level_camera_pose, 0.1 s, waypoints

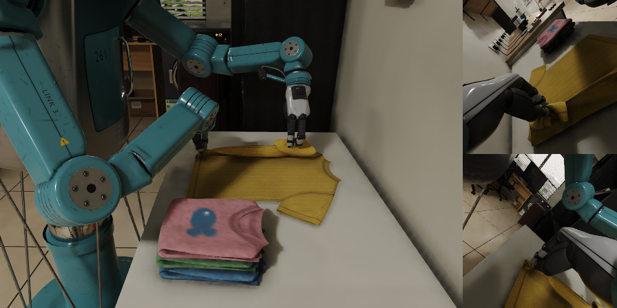R -80 372 800, 1 95 31, 1 -31 95, 0, tips 13 41 124, 21 46 124, 4 51 126. L 154 347 778, 0 100 0, -5 0 100, 0, tips 15 -38 125, 22 -51 126, 4 -49 125. Base. Camera 1152, 0 44 90, 100 0 0
R480593450501595531501469595000t500500500i500500500m500500500 L538587445500600500495500600000t500500500i500500500m500500500 B500500500

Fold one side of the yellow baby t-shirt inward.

R480594449501594533501467594000t506528487i498485493m501489494 L538588443500600500491500600000t504469485i496520490m501509495 B500501500
